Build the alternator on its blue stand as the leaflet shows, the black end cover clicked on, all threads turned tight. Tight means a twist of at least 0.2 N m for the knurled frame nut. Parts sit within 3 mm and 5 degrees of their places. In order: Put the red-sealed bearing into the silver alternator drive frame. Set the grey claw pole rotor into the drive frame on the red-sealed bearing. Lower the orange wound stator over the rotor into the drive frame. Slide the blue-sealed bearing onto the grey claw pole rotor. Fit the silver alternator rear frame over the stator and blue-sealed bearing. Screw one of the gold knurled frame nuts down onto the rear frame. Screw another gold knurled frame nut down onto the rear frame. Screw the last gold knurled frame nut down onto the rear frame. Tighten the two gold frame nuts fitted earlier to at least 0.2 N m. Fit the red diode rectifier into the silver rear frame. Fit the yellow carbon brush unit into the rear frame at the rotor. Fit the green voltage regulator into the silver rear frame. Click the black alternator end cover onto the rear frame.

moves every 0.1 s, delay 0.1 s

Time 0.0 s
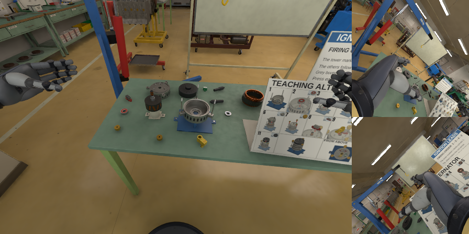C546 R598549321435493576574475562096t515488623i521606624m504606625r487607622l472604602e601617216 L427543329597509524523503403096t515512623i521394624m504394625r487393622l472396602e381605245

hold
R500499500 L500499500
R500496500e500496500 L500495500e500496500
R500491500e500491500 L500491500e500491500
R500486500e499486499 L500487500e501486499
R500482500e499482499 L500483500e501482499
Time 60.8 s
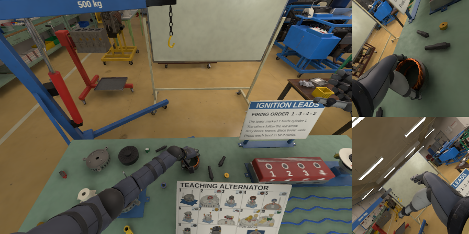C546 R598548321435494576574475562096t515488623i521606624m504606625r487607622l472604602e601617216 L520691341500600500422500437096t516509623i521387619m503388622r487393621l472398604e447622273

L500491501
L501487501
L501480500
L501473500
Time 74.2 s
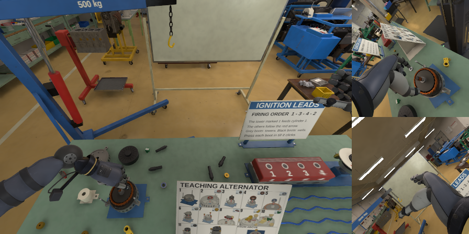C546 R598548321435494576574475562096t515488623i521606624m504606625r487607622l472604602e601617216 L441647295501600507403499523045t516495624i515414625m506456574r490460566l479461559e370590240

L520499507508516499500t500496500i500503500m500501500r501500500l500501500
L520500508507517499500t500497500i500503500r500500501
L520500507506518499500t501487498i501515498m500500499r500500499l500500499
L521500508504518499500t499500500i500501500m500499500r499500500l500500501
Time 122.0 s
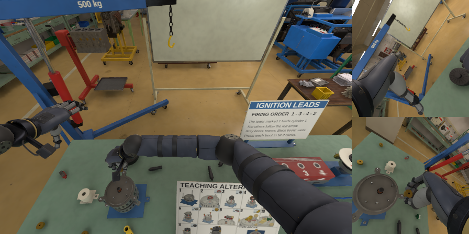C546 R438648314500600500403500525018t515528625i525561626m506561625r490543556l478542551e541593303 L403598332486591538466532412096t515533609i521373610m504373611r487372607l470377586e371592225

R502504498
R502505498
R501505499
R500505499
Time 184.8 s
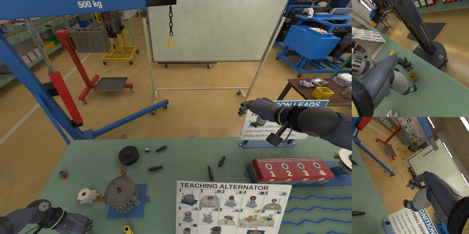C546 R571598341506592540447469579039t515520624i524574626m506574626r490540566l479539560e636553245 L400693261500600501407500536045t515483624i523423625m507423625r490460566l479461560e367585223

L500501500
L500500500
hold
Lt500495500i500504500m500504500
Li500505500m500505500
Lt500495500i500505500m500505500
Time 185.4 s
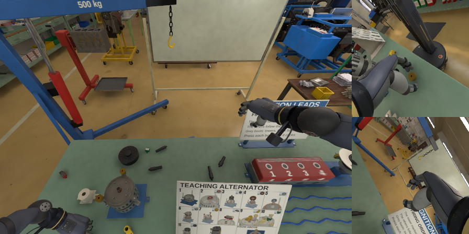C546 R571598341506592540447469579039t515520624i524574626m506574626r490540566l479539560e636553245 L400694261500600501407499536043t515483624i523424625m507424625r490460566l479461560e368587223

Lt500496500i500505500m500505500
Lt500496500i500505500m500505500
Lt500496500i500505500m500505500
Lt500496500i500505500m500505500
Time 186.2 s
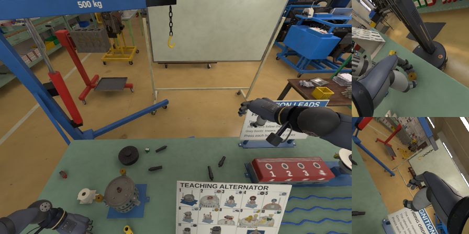C546 R571598341506592540447469579039t515520624i524574626m506574626r490540566l479539560e636553245 L400694261500600501407499536022t515473625i524436626m507436625r490460566l479461560e368587223

Lt501486496i499505498m499504498r500500497l501500497
L500498500t502481495i499508498m499507497
L500489500t502484496i499508498r500500497l501499497
L500479500t501484495i499510497m500509496r500500497l501499497e490478504
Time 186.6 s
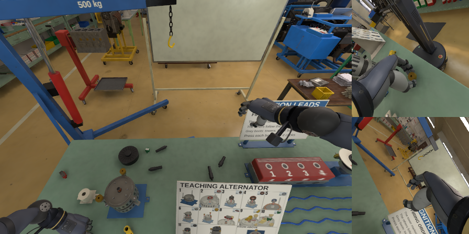C546 R571598341506592540447469579039t515520624i524574626m506574626r490540566l479539560e636553245 L400694261500600501407499536019t515471624i524437625m506437625r490460564l479461557e368586223

L500476500t501485496i498510497
L500479500r500500497l500500498
L500488500m500508497r500500497l500500498
L500496500
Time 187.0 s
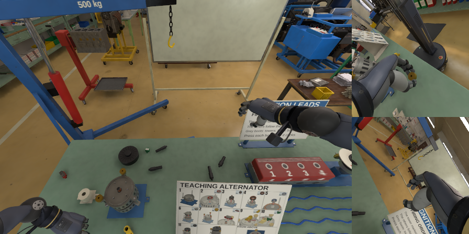C546 R571598341506592540447469579039t515520624i524574626m506574626r490540566l479539560e636553245 L400686261499600501407499536019t516471624i524437625m506437625r490460561l479460555e364577224

Lt501483495r500499498l500499498
hold
L502499499
L511495495502498502500r500499499l500499499
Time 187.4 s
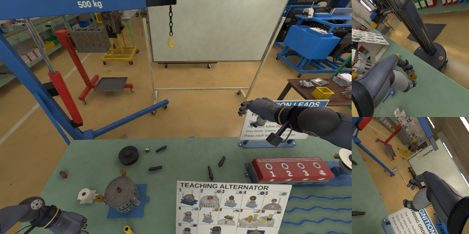C546 R571598341506592540447469579039t515520624i524574626m506574626r490540566l479539560e636553245 L400684261500600501407499536019t515471624i524437625m506437625r490459558l479459552e364576224

L522490489505495505500
L532485484507493507500
L538482481508492507500t500484495r499499499
L539482485508492504500
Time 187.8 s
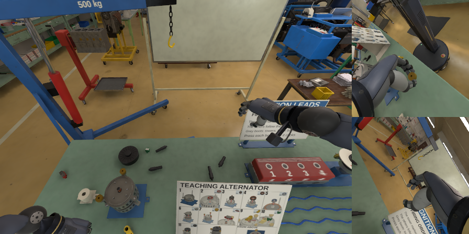C546 R571598341506592540447469579039t515520624i524574626m506574626r490540566l479539560e636553245 L410679256491599508405489529019t515471624i524437625m506437625r490459557l478459551e362568225

L536482489508493502500
L533482492507492500500
L536478497508490496500
L541474503508489492500
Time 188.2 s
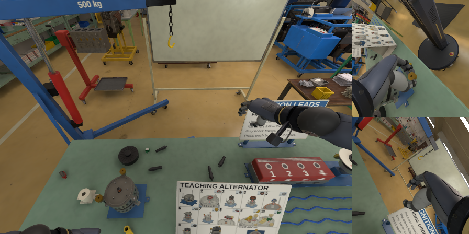C546 R571598341506592540447469579039t515520624i524574626m506574626r490540566l479539560e636553245 L425671252488598518402485516019t515471624i524437625m506437625r490458556l478458551e360562226

L541472510506489490500
L538472517503488490500
L534472525500488490500e503515489
L530473532497488491500e505523491
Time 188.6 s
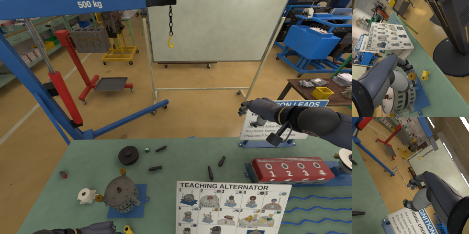C546 R571598341506592540447469579039t515520624i524574626m506574626r490540566l479539560e636553245 L442659257498597523400498498019t515471624i524437625m506437625r490458556l478458551e361563224

L524474538494489494500e508532495
L520476543491490497500e512543502
L517478545489490499500
L514481543489491501500
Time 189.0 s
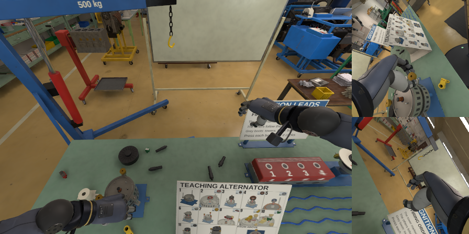C546 R571598341506592540447469579039t515520624i524574626m506574626r490540566l479539560e636554245 L453649273502599513402504482019t515471624i524437625m506437625r490458556l478458551e364577222

L510490535491493502500
L507499525494495501500
L503507512
L500509503
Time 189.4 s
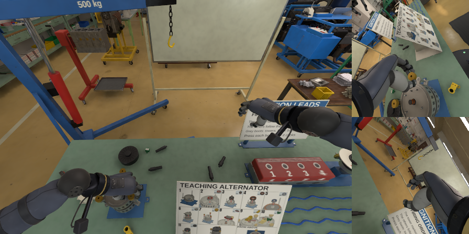C546 R571598341506592540447469579039t515520624i524574626m506574626r490540566l479539560e636553245 L456646286499600501404500473019t515471624i524437625m506437625r490458556l478458551e372595230

L500507499500500500500
hold
hold
hold
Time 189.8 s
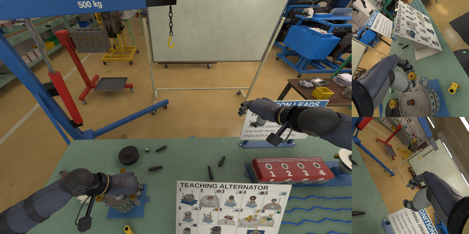C546 R571598341506592540447469579039t515520624i524574626m506574626r490540566l479539560e636553246 L457648286499600501404500473019t515471624i524437625m506437625r490458556l478458551e373597230

L499501501
L498503501
L498505500499500500500
L499505500
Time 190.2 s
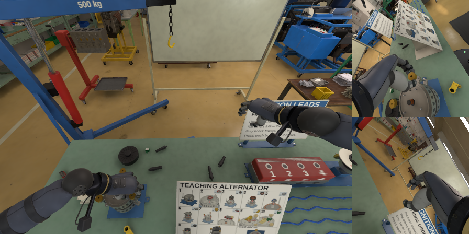C546 R571598341506592540447469579039t515520624i524574626m506574626r490540566l479539560e636553245 L456649287499600501404500473019t515471624i524437625m506437625r490458556l478458551e373597230

L500505501
L500506501
L500506500
L500505499
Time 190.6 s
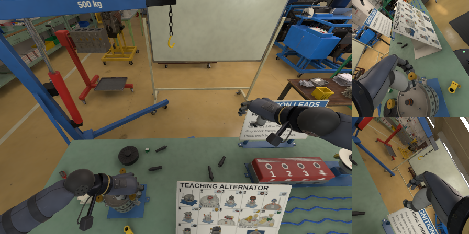C546 R571598341506592540447469579039t515520624i524574626m506574626r490540566l479539560e636553245 L456652287499600500404499473019t515471624i524437625m506437625r490458556l478458551e374598230

L500504499
L500505500
hold
hold
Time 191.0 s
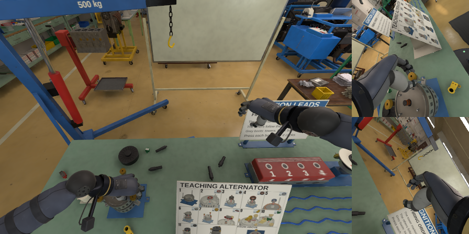C546 R571598341506592540447469579039t515520624i524574626m506574626r490540566l479539560e636553245 L456654287499600500404499473019t515471624i524437625m506437625r490458556l478458551e374598230

L499500500500503500500
L500501500500516500500
L500501501500531500500
L500500501499538500500e508509531
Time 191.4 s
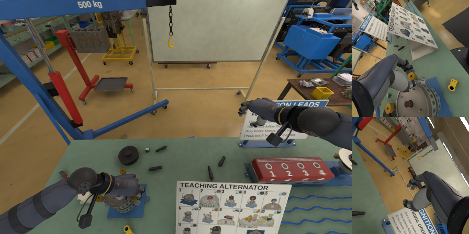C546 R571598341506592540447469579039t515520624i524574626m506574626r490540566l479539560e636553246 L456654287499600500401499488019t515471624i523437625m506437625r490458556l478458551e374598232

L500500501499539500500
L500501500500540500500
L500500500500538500500
L500500500500524500500
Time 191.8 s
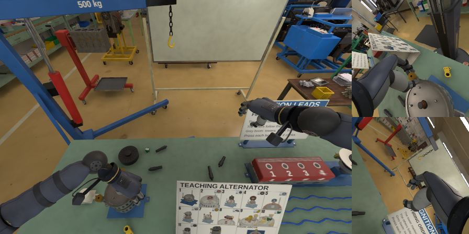C546 R571598341506592540447469579039t515520624i524574626m506574626r490540566l479539560e636553245 L456654287500600500410499544019t515471624i524437625m506438625r490458556l478458551e379602245

hold
Lm500506498r500499499
hold
hold
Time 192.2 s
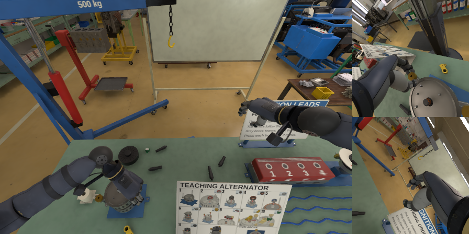C546 R571598341506592540447469579039t515520624i524574626m506574626r490540566l479539560e636553245 L456654287500600500417500556019t515471624i524437625m506437625r490457556l478458551e381603250

hold
L500501500
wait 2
Lt500492498i499505499m500503499
Lt501500500i500501500m500501500
Lt500501500i500499500m500498500
Lt500502500i500497500m500497500
Lt499503500i500496500m500496500
L500501500t499508500i500491500m500492500r500501502l500501502
Lt499506500m500492500r500503503l501503503
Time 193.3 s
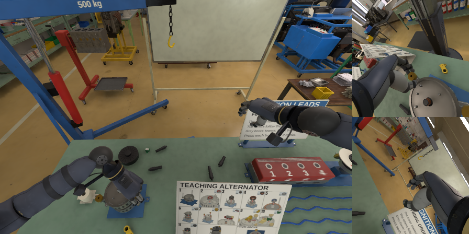C546 R571598341506592540447469579039t515520624i524574626m506574626r490540566l479539560e636553245 L456654287500600500417500556025t516474624i524434626m506434625r490457556l478458551e381603250

Lt500504500r500502506l501502505
Lr500501504l500501503
Ll500500502
L504499498r500500502l501501502
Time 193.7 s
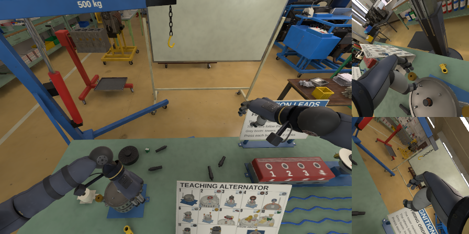C546 R571598341506592540447469579039t515520624i524574626m506574626r490540566l479539560e636553245 L456654287500600500417500556039t515480624i524427626m506426625r490460561l479461556e381603250

L511498494r500500502l501500502
L513498493r500500502
L510499497t500499500r500500502l500500502
L507500500t499494500r500500502
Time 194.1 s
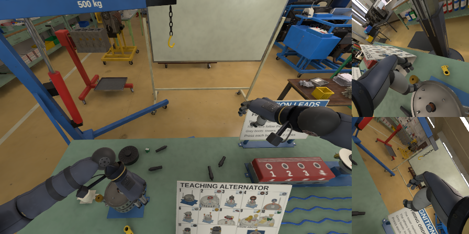C546 R571598341506592540447469579039t515520624i524574626m506574626r490540566l479539560e636553245 L459654285499600500417499556044t515485625i524426626m506426625r490460563l479461558e383605250

L507500501t499491499r500500502
L508500500t499489499l500499501
L508500499t499487499
L508500498t500485499
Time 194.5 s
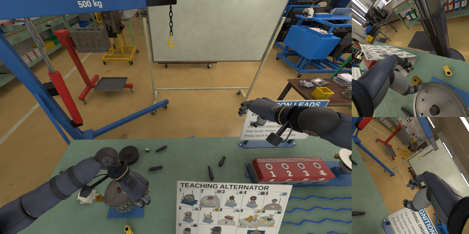C546 R571598341506592540447469579039t515520624i524574626m506574626r490540566l479539560e637553245 L462654286499600501417499556047t515488625i524426626m506426625r490460566l479461559e384606251

L507500496t502484498
L506500494t504485498
L504499493t506488498
L502499492499500500500t507492499
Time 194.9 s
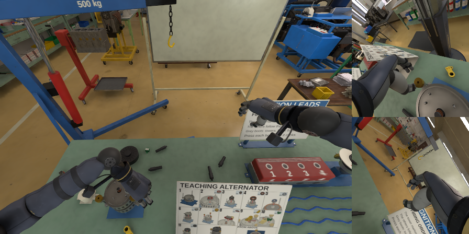C546 R571598341506592540447469579039t515520624i524574626m506574626r490540566l479539560e636553245 L464654285500600501417499556037t510478624i524426626m506426625r490460566l478461560e385607252

L500500492t508496500
L499501493t508500501
L497501494t507504501
L496501494t505507502
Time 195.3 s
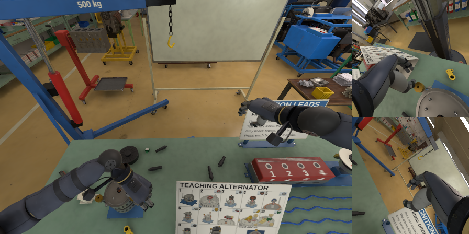C546 R571598341506592540447469579039t515520624i524574626m506574626r490540566l479539560e636553245 L465653283500600500417500556028t514469623i524426626m506426625r490460566l478461560e385607251

L495501495t504509502
L493502496t503511502
L492502498t503512502
L491502500t502513502
